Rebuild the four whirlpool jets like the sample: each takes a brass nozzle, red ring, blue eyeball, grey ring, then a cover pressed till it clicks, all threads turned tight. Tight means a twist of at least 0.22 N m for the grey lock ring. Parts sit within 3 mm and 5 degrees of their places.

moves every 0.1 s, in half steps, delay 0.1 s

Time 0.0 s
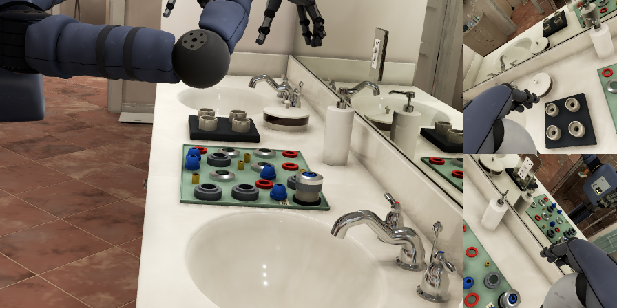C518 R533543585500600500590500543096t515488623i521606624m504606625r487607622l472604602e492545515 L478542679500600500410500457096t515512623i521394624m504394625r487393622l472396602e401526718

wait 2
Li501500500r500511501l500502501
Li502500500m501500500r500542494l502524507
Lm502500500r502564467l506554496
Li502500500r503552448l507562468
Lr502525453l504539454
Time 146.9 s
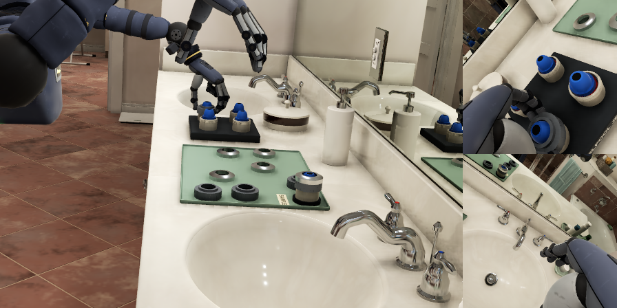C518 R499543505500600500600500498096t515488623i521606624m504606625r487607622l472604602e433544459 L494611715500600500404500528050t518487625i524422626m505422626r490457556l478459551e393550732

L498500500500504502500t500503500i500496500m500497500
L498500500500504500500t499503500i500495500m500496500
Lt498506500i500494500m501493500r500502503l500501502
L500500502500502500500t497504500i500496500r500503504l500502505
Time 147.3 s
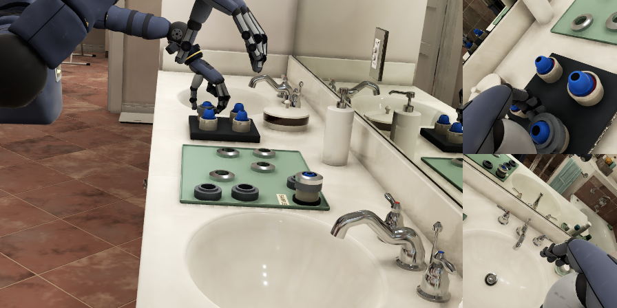C518 R499543505500600500600500498096t515488623i521606624m504606625r487607622l472604602e433544459 L494611715500600500405500530057t519490625i524418625m505419626r490457556l478459551e394550732

L500496500t497502500r500501505l500501504
L501480496r500501503
L502460488m501500500r500500502l501500502
L506454460t499499500r500500502
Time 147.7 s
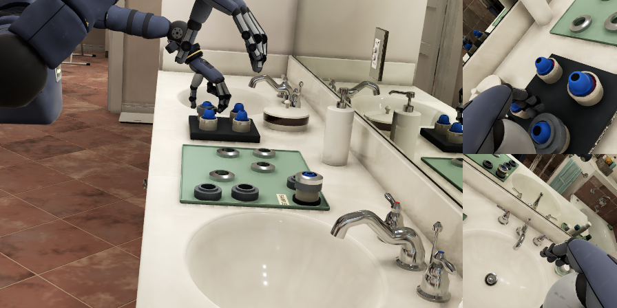C518 R499543505500600500600500498096t515488623i521606624m504606625r487607622l472604602e433544459 L494609714500600500405500531065t516494625i524414625m506414626r490459561l478460556e394550732

L512458427500498500500r500500502
L519472396500496500500r500500502l500500502
L521486378r500500502e553494497
L520498370500496500500r500500502
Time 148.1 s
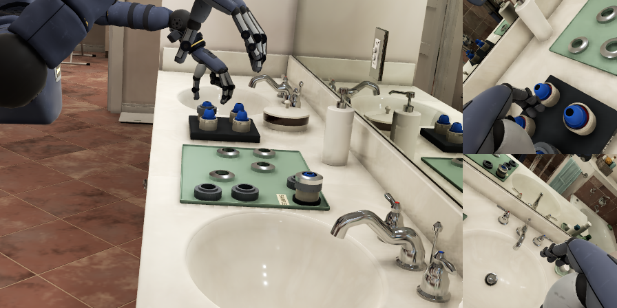C518 R499543505500600500600500498096t515488623i521606624m504606625r487607622l472604602e433544459 L496601700500600500404500529064t515493625i524414625m506414626r490459563l479460557e398550732

L520504370r500500502l500500501
L520510370498496500500
L522510370498496500500
L522512370500496500500l501501501e602508462
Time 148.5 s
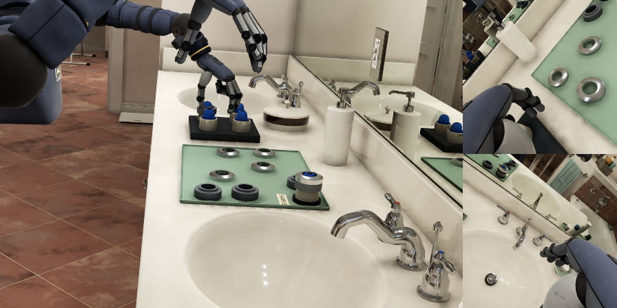C518 R499543505500600500600500498096t515488623i521606624m504606625r487607622l472604602e433544459 L501601672500600500404500527064t515493625i524414625m507414626r490459565l478460559e414550729

L522514370500496500500e606508450
L522514370500496500500e608514436
L520516370500496500500e605514426
L520518372498496500500e598516417
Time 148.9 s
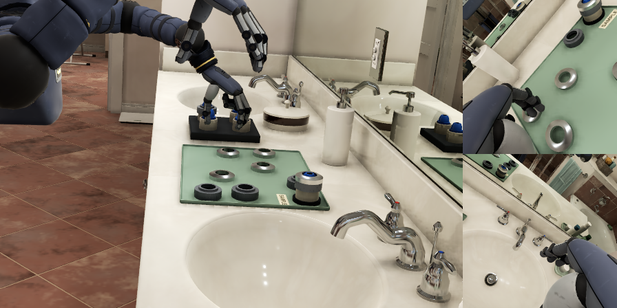C518 R499543505500600500600500498096t515488623i521606624m504606625r487607622l472604602e433544459 L506604644500600501403500525064t515493625i524414625m507414626r490459566l479461560e437552718

L520518372498496500500e592520406
L520518372e585518395
L520518370500498500500e576516389
L520520370500496500500e564518386
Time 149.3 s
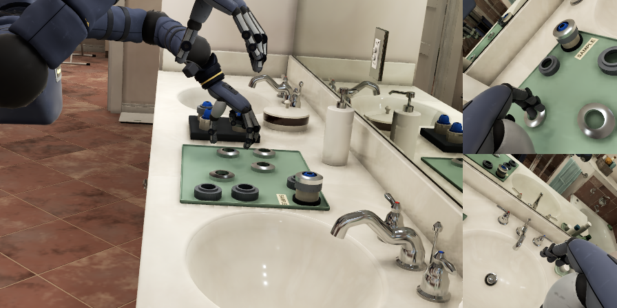C518 R499543505500600500600500498096t515488623i521606624m504606625r487607622l472604602e433544459 L511608616500600500402500522064t515493625i524414625m507414626r490459566l479461560e458556698

L520520373500496498500e553518382
L516518383500496498500e540516388
L516516397e528512399
L513516421e517510420
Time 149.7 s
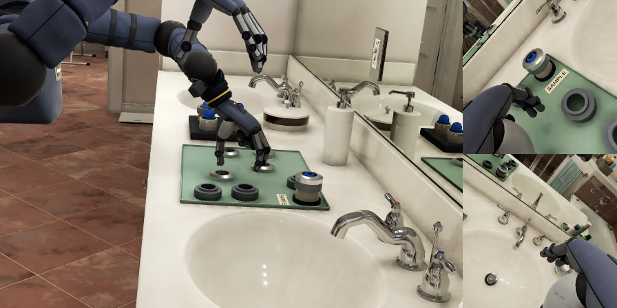C518 R499543505500600500600500498096t515488623i521606624m504606625r487607622l472604602e432544459 L515612589500600500402499519064t515493625i524414625m507414626r490459566l479461560e470559672

L508516445e508512445
L504510472498498500500e502510472
L501502492e501502490
hold
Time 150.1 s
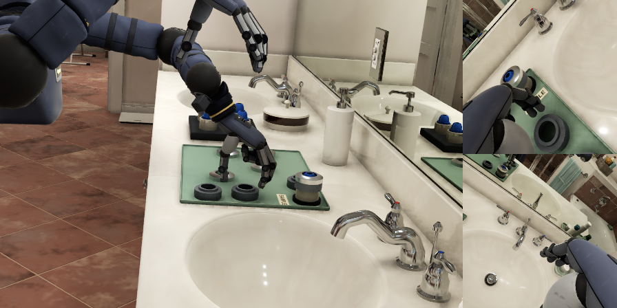C518 R499543505500600500600500498096t515488623i521606624m504606625r487607622l472604602e433544459 L517615576499600500402499518064t515493625i524414625m507414626r490459566l479461560e472562659

hold
hold
hold
hold
hold
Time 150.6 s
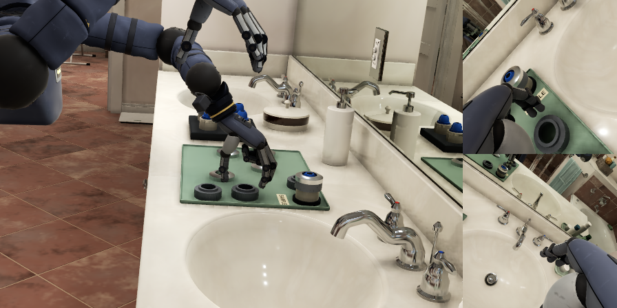C518 R499543505500600500600500498096t515488623i521606624m504606625r487607622l472604602e433545459 L517615576500600500402500518064t515493625i524414625m507414626r490459566l479461560e472561659

hold
L504504503
L508510503
L504518503
L500522500
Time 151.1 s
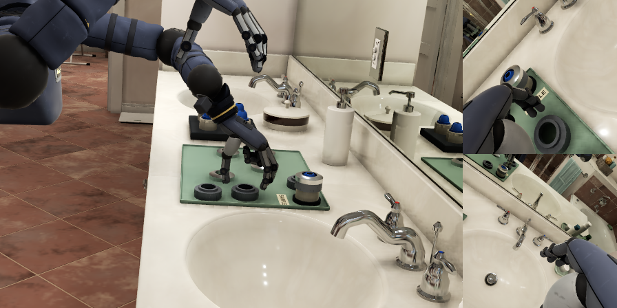C518 R499543505500600500600500498096t515488623i521606624m504606625r487607622l472604602e433545459 L518617577500600500402500518064t515493625i524414625m507414626r490459566l479461560e472562660

L500522500
L500518500
L500508500500500498500
L500502500
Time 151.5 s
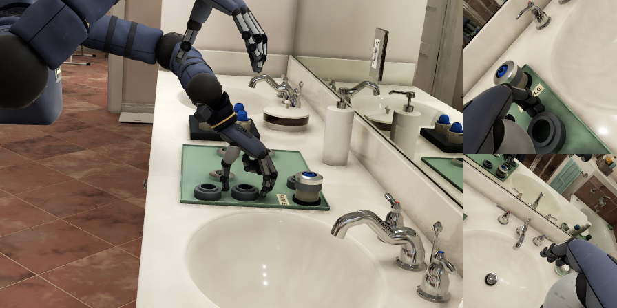C518 R499543505500600500600500498096t515488623i521606624m504606625r487607622l472604602e433545459 L518621577500600500402500518064t515493625i524414625m507414626r490459566l479461560e472565659

hold
hold
Lt500496500i500505500m500505500
hold
Li500505500m500505500
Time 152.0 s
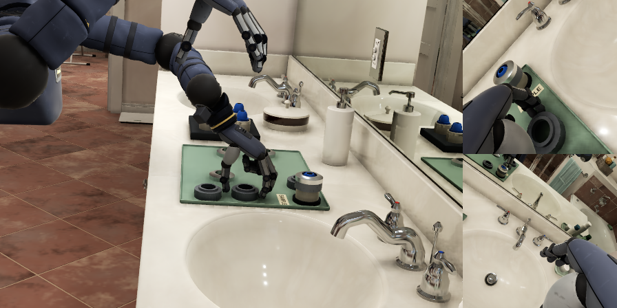C518 R499543505500600500600500498096t515488623i521606624m504606625r487607622l472604602e433545459 L518621576500600500402500518060t515491625i524416625m506416626r490459566l479461560e472565659

Lt500496500i500505500m500506500
Li500505500m500506500
Lt500496500i500505500m500506500
Lt500497500i500501500m500502499
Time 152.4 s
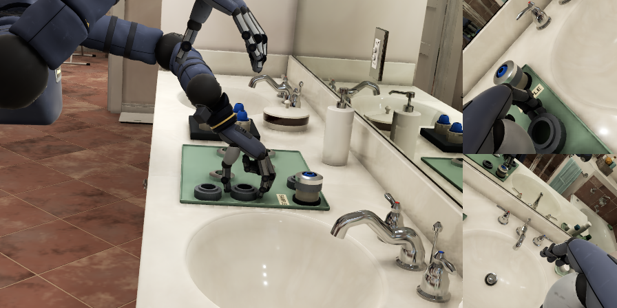C518 R499543505500600500600500498096t515488623i521606624m504606625r487607622l472604602e433545459 L518621576500600500402500518053t515489625i524421626m506421626r490459566l479461560e472565659

Lt500490499i500503499m500504498r500500498l500499498
Lt501483498i499506499m500507498r500500497l501500497
Lt501482498i499508499m500508498
L499492504500498500500t501481497i499509499m499510498r500500497l501500497
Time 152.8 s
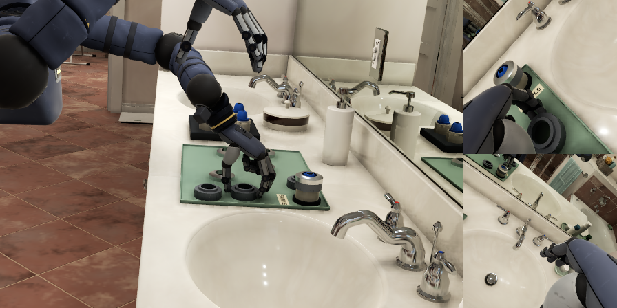C518 R499543505500600500600500498096t515488623i521606624m504606625r487607622l472604602e433545459 L518621576500600500402500518051t515487625i524422625m507422625r490459564l479461558e472565659

L501480510500496500500i499510499r500500497
L500468530500488500500l500500497
L498464556500474500500m500510498r500500497l500500498e500476532
L498462585500458500500
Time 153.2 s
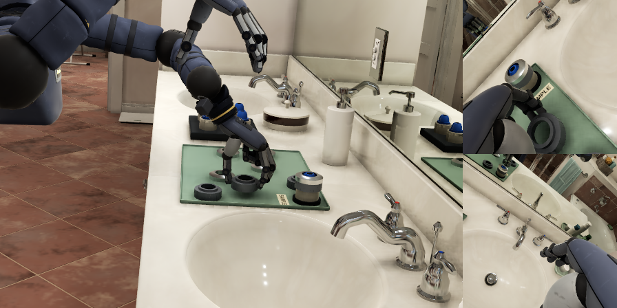C518 R499543505500600500600500498096t515488623i521606624m504606625r487607622l472604602e433545459 L518616581500600500401500511050t515487624i524422625m506422625r490460561l479461555e472563661

L501464609500448500500r500499497l500499498
L501468625500442502500
L500472631500440502500e481486566
L498476633502440500500r499499498l500499499e479484562
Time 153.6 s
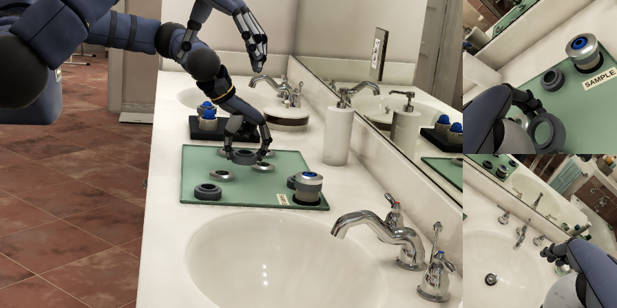C518 R499543505500600500600500498096t515488623i521606624m504606625r487607622l472604602e433545459 L518609605500600499404500472050t515487624i524422625m506422625r490459558l479460553e469560674

L498478633502440500500e475490561
L500480631500438500500e474494557
L500482633500438502500r500498499l500499499e472478559
L500484633502440502500e472450557
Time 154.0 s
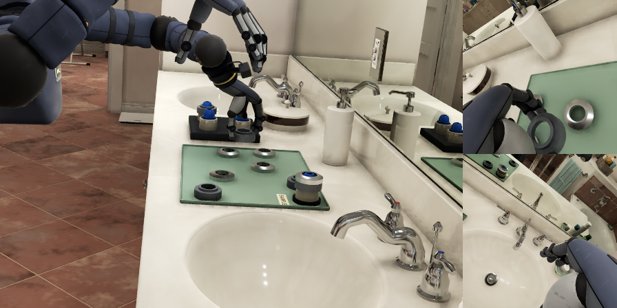C518 R499543505500600500600500498096t515488623i521606624m504606625r487607622l472604602e433544459 L518604633501600499426500433050t515487624i524422625m506422625r490458556l478459552e464557688

L500486633502440500500e473440549
L500486631502440500500e470444544
L500486631500440500500e470454538
L500490633500440502500e471456532
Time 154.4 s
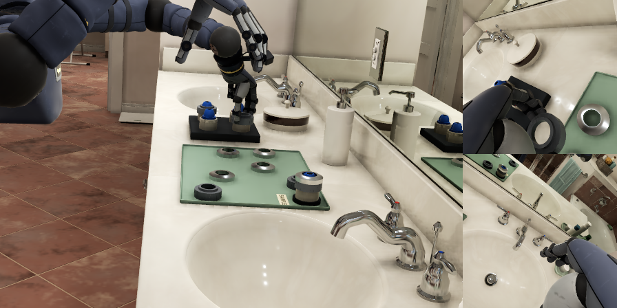C518 R499543505500600500600500498096t515488623i521606624m504606625r487607622l472604602e433544459 L517601661500600500462500408050t515487624i524422625m506422625r490457556l478458551e457546699

L500492633500440502500e472470530
L500492631502440500500e476490525
L500496631502440500500e481502520
L498500627500444500500e488508514
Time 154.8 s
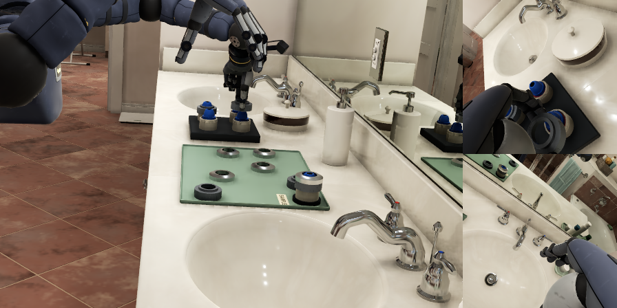C518 R499543505500600500600500498096t515488623i521606624m504606625r487607622l472604602e432544459 L517600690500600500506500400050t515487624i524422625m506422625r490457556l478458551e451540706

L500502615500448500500e493506507
L499508595502456500500e500512500
L499512568502468500500e505514497
L498512540502480500500
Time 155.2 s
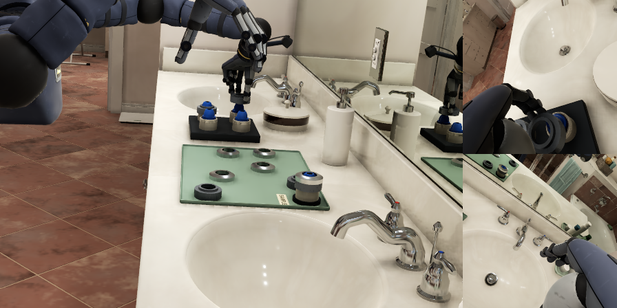C518 R499543505500600500600500498096t515488623i521606624m504606625r487607622l472604602e433544459 L517601713500600500541500409050t515487624i524422625m506422625r490457556l478458551e450542707

L500506516
Lt500482498
hold
hold
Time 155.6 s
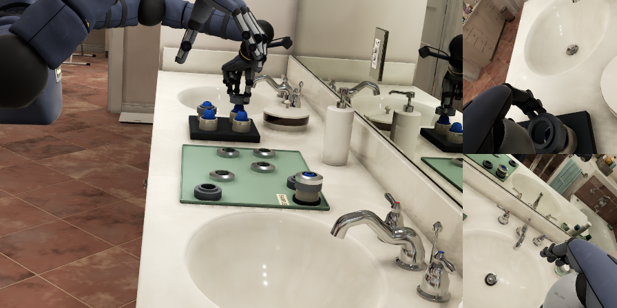C518 R499543505500600500600500498096t515488623i521606624m504606625r487607622l472604602e433544459 L517602717500600500547500412050t515487624i524422625m506422625r490457556l478458551e450544707

hold
L500516502
L500532502
L500534502
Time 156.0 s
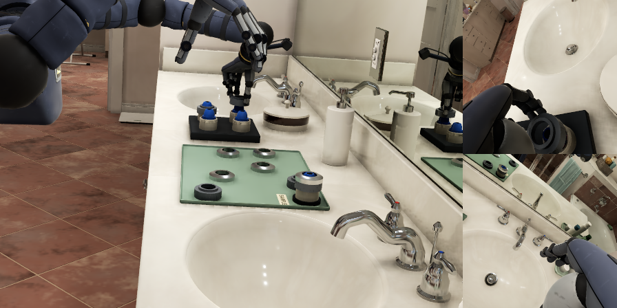C518 R499543505500600500600500498096t515488623i521606624m504606625r487607622l472604602e433544459 L517604717500600500547500412050t515488624i524423625m506422625r490457556l478458551e450544707

L500526500
L500518500
L500510500
L500504500
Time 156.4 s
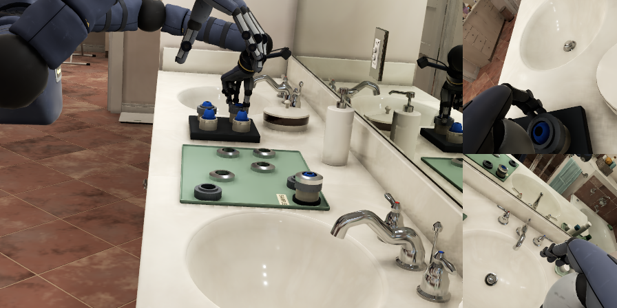C518 R499543505500600500600500498096t515488623i521606624m504606625r487607622l472604602e433544459 L517609717500600500547500412050t514488624i523423625m506422625r490457556l478458551e451547707

L500502500500506500500
L502502500500544500500
L502502500498588500500e442478553
L502502500498610500500
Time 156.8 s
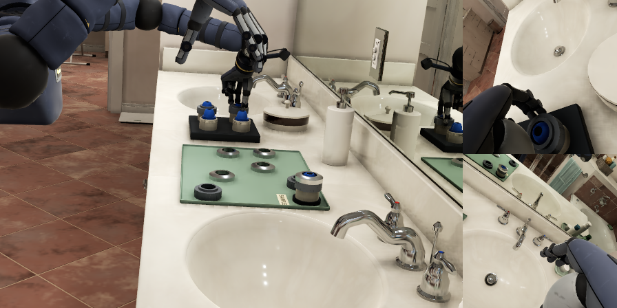C518 R499543505500600500600500498096t515488623i521606624m504606625r487607622l472604602e433544459 L517609717500600500527500404050t514487624i523423625m506422625r490457556l478458551e448547709

L500502500500612500500t503481497
L500504500500612500500
L502504498500612500500e411498548
L500502498498612500500
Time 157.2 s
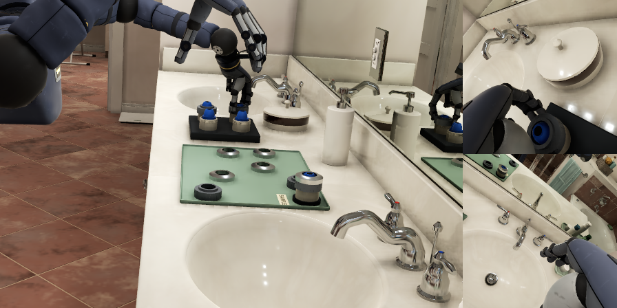C518 R499543505500600500600500498096t515488623i521606624m504606625r487607622l472604602e433544459 L517609717500600500446500416050t515488624i523423625m506423625r490457556l478458551e431545721

L500502498498608500500e434496527
L500504498498594500500
L500504500498578500500
L500504500500572500500
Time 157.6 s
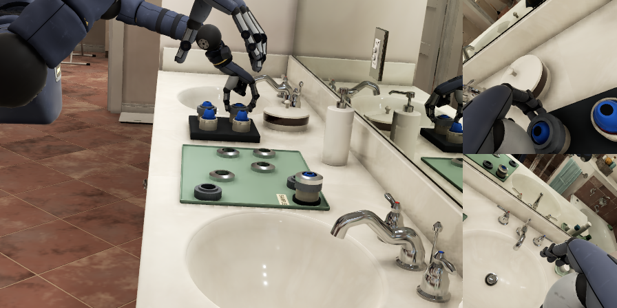C518 R499543505500600500600500498096t515488623i521606624m504606625r487607622l472604602e433544459 L517610717500600500403500474050t515487624i523423625m506423625r490457556l478458551e418544727

L500504500500570500500
L500504500500568500500
L500502500500566500500
Re500500502 L500502500500572502500e528534490
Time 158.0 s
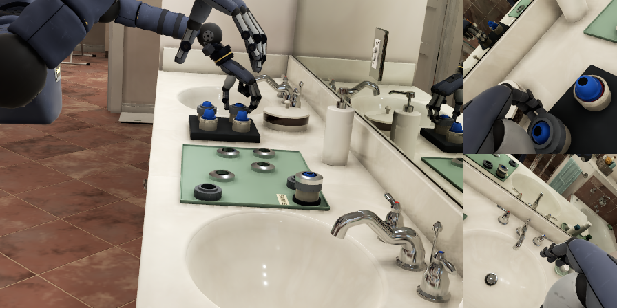C518 R499543505500600500600500498096t515488623i521606624m504606625r487607622l472604602e433544459 L517610717500600501403500524050t516488624i523423625m506423625r490457556l478458551e416546728

L500502500498582502500e541550481
L500502500498590500500t499481498
L498504500500596500500
L498504500502596500500
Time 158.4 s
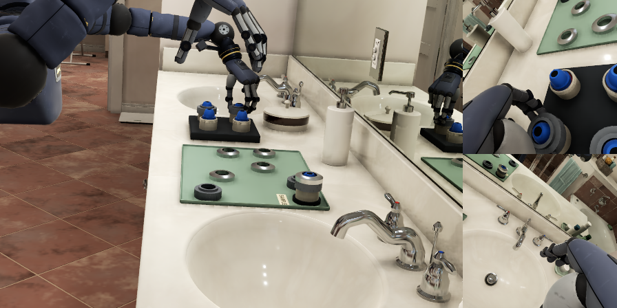C518 R499543505500600500600500498096t515488623i521606624m504606625r487607622l472604602e433544459 L517610716501600500435500576050t516488624i524423625m506423625r490457556l478458551e425555724

L500502500500568502500
L500502500500530502500
hold
hold
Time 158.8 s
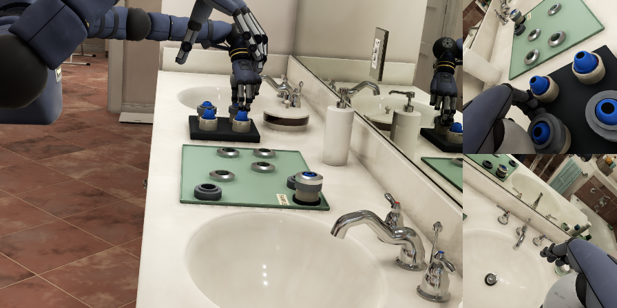C518 R499543505500600500600500498096t515488623i521606624m504606625r487607622l472604602e433544459 L517610716501600499469501595050t516488625i524423625m506423625r490457556l478458551e439556716

L500500502t499484498i499507499m500507499
L502500502502492500500t500493500i500503500m500503500
L502500502500458500500t500501500i500499500m500500499
L500500502500420500500t500502500i500498500m500498500
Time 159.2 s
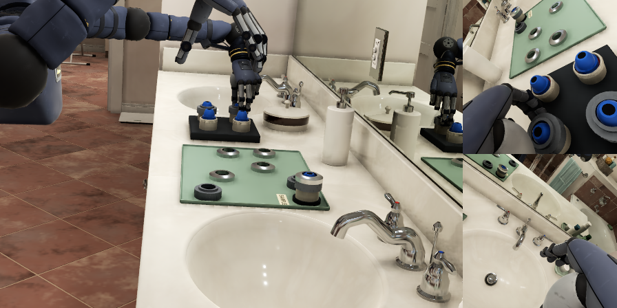C518 R499543505500600500600500498096t515488623i521606624m504606625r487607622l472604602e433544459 L517610716500600500464500593051t515489625i524423625m506422626r490457556l478458551e439556716

L499500504500406500500t500503500i500497500m500497500
L500500502500410500500t500503500i500497500m500497500
L500500500500414500500t500501500
L500498498500420498500e457478518
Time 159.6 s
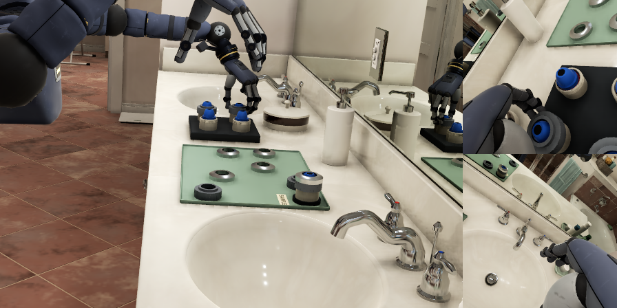C518 R499543505500600500600500498096t515488623i521606624m504606625r487607622l472604602e433544459 L517610717499600501414499551058t515492625i524419626m506419626r490457556l478458551e422555726

L500498498498424498500i500498500m500498500r500501502l500501501
L500498500498424500500t500499500r500502504l500502504
L500502500500424500500t500499500r500504505l501503504
L502500500500424500500t500499500r500502506l501501505
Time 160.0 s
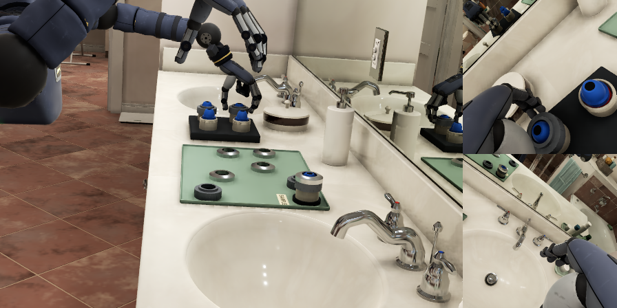C518 R499543505500600500600500498096t515488623i521606624m504606625r487607622l472604602e433544459 L517610717499600500400499497059t515491625i524417625m506417625r490458558l478460553e415552728

L500500500500418500500r500500504
L500498502500406500500t500499500r500499503l500500503
L502500502500396500500r500500502
L502500500500390500500r500500502l500500502e577504466
